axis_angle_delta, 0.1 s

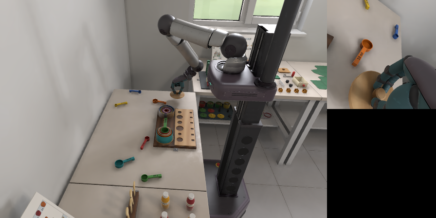R 291 -291 74, 0 -1 -100, 97 -26 0, 14, tips 15 33 124, 23 61 125, 5 62 125, -9 40 59, -21 40 53. Base. Camera 348 966 845, 2 -81 -59, -100 -4 2

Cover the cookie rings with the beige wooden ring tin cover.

position: 3.8 5.0 2.9; rotation: 0.92 -0.31 0.25 0.2; gripper: 0.1; thumb: 0.2 1.7 -0.5; index: -0.2 -1.0 -0.3; middle: 0.0 -0.8 -0.3; ring: 0.0 0.1 -0.2; little: 0.0 0.0 -0.2
base: 0.0 0.0 0.0
